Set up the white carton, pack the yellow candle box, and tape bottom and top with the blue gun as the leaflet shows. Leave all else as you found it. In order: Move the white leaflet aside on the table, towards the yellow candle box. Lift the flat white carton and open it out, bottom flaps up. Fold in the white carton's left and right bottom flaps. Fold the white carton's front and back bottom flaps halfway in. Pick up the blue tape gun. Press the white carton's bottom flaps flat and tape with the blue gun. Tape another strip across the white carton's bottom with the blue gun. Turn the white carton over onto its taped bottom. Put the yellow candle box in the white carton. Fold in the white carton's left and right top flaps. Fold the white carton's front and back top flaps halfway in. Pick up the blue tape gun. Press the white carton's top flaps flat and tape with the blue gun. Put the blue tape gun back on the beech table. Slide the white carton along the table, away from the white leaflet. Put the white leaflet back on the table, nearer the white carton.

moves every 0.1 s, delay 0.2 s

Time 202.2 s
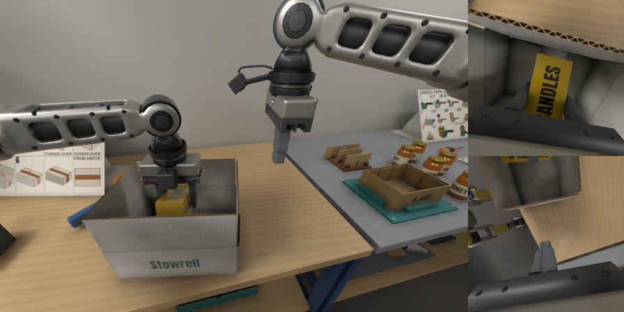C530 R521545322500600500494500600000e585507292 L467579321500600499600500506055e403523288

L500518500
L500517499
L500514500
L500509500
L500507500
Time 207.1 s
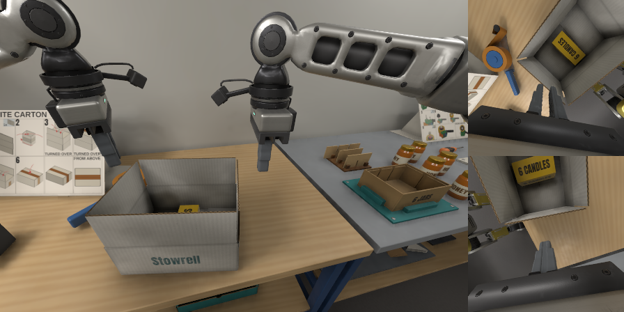C530 R513551322500600500494500600000e579509295 L438545319499600507547507412006e388516272

R493504500 L481517496496523500500
R494504500 L484518497497519500500
R496503500 L490511498498512500500
hold
hold
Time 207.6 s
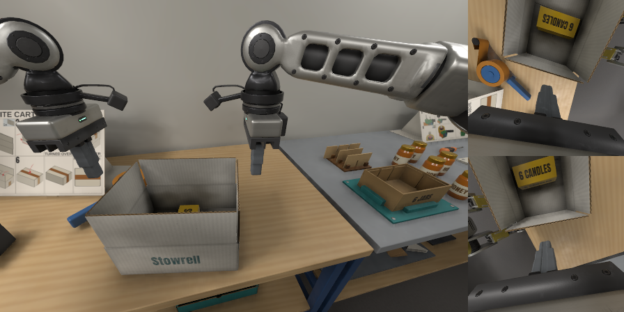C530 R510553322500600500494500600000e577510296 L428553317500600500507500400000e383520266

hold
R500513502 L500513502
R500526503e502509503 L500527504
R500532504e502511503 L500533505
R499529504 L502529504
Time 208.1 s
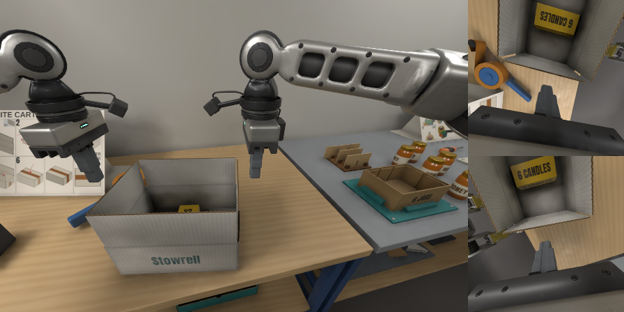C530 R510557322500600500494500600000e577511297 L428557318500600500505500400000e382521266

R490516502 L511516503
R480503500 L520503502
R475500499 L524500501e510494513
R476505499 L524504501e510494512
R478510499 L523510501
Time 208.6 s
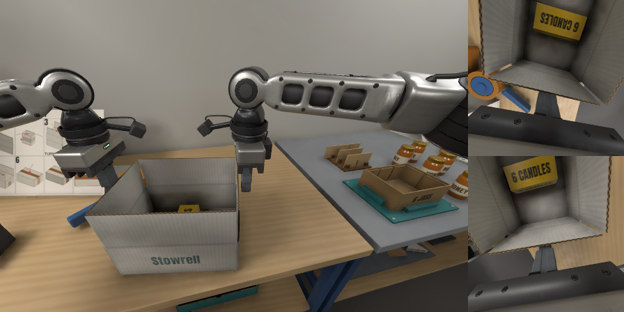C530 R503566323500600500494500600000e571515300 L435566320500600500506500400000e384524270

R479514499 L521514500
R482517499 L518517500
R485520499 L514520501
R489522500 L511522501
R492524499e493508503 L508524501
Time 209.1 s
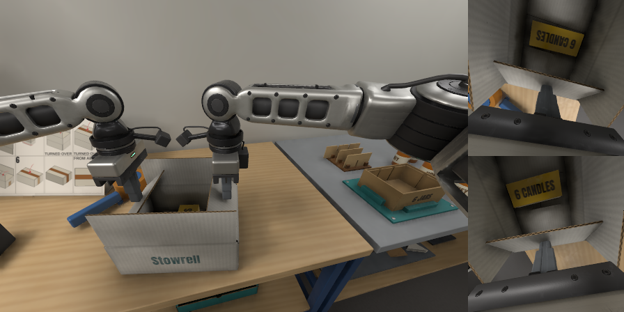C530 R493573323500600500495500600000e562518302 L444573320500600500506500400000e388524275

R491524500 L509524501
R489523499 L510522501
R493520499 L506520500
R500519500 L500519499
R506518500 L494518499
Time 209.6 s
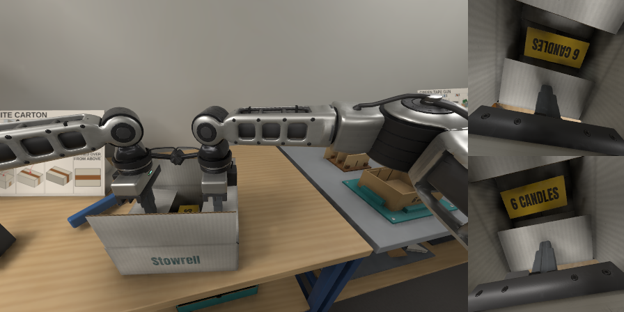C530 R488583322500600500494500600000e558522303 L449583321500600500506500400000e390528278

R509517500 L491516499
R511514501 L489514499
R512512501 L488512499
R513510501 L488510499
R512507500 L489507500
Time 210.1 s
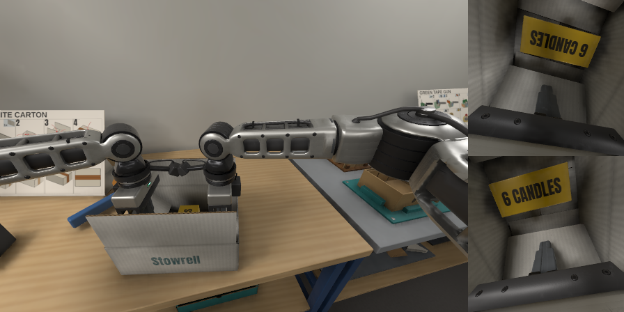C530 R492590323499600500494500600000e562527304 L445591320500600500505500400000e388532276

R512505500 L489506500
R511504501 L489504500
R508503501 L492503500
L495501500
R503501500
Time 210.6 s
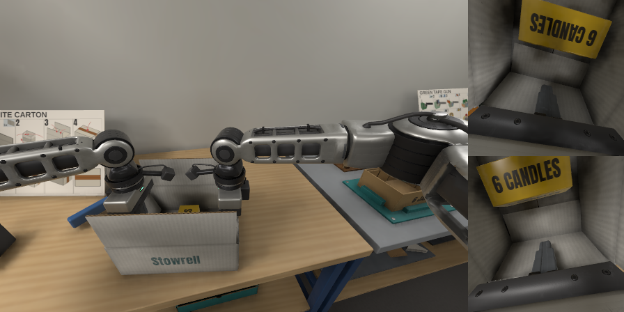C530 R496593323499600500494500600000e566528303 L441593320501600500505500400000e386533273

hold
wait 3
R501499500 L499500500
R493493500 L507493500
R485485500 L515485501
R484479499e483487500 L516479501
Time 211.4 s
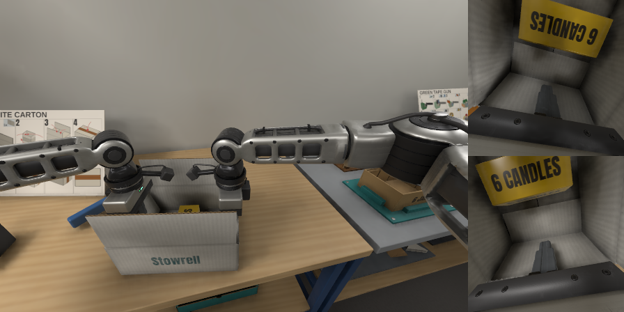C530 R496592323499600500494500600000e566528303 L441593320500600500506500400000e386533273

R488476499e487484498 L513476501e508486508
R493472500 L507472500
R497470500 L503470500
R501468500 L499468500
R503467500 L497467500
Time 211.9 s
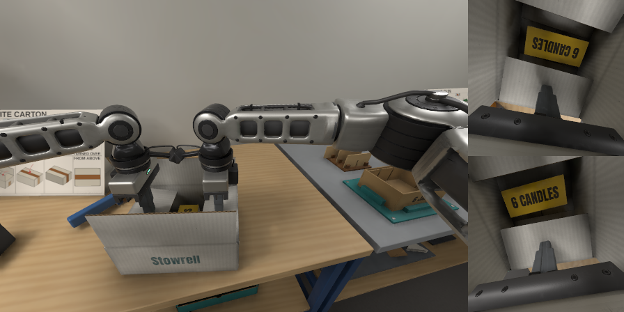C530 R489578322500600500494500600000e559520302 L448578320500600500506500400000e390526277

R503465500 L497465500
R502464500 L498463500
R501462500e497480494 L499462500
R501463500e496480493 L500464500
R500477500 L500477500
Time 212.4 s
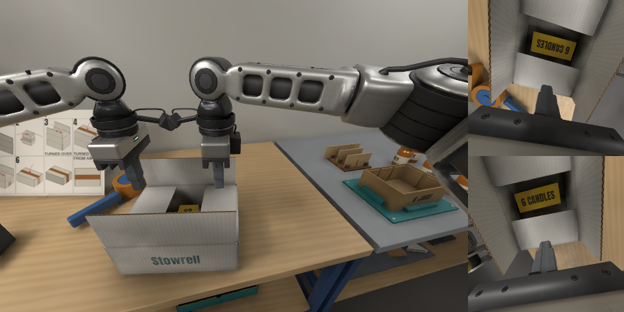C530 R491558322500600500494500600000e559511300 L447558320500600500505500400000e391519277

R500493500
hold
hold
R493498482500500505500 L507498519503501495500e505497504
R486495463500500510500 L514495538506501489500
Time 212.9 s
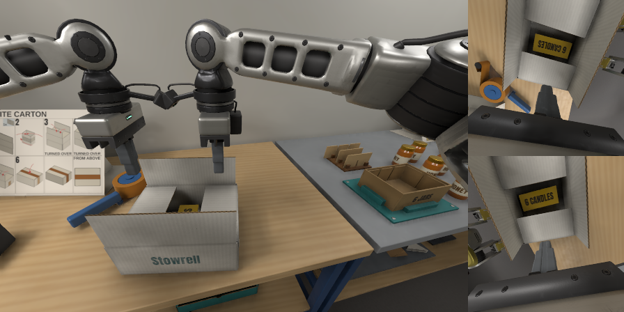C530 R491552322500600500494500600000e558508299 L447552320500600500506500400000e392516277

R484494455500500512500 L517494545506501487500
R483494455499500512500 L517495545506501488500
R482498460499500511500e509498498 L517498541506500489500
R482502467499500509500 L517502534506500491500
R482507475499500507500 L518507525504500493500
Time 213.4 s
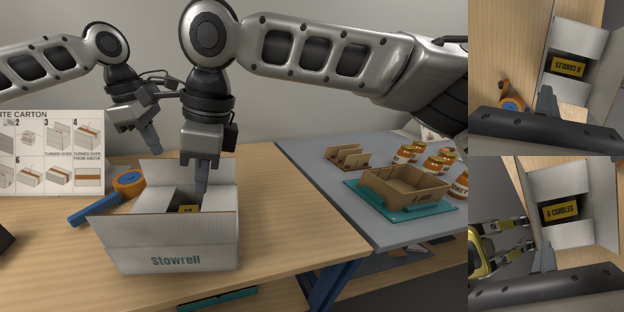C530 R483550303482598500494499600000e564508298 L454550340519598509505508400000e398517282

R481513483499500505500 L519513517503500495500
R481519492 L520519510
R481523497 L519523504
R483524499 L516524501e505507505
R487521500 L512521500e502505502
